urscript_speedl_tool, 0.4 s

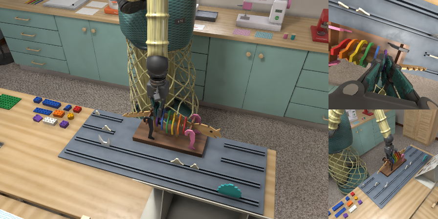R -29 769 875, 0 100 -2, -95 1 32, 6. Base. Camera 935, 0 66 75, 100 1 0

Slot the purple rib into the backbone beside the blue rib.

speedl(in_tool([0.000, -0.001, 0.000, 0.00, 0.00, 0.00]), a=5)
rq_move(208)
set_base([0.000, 0.000, 0.000])
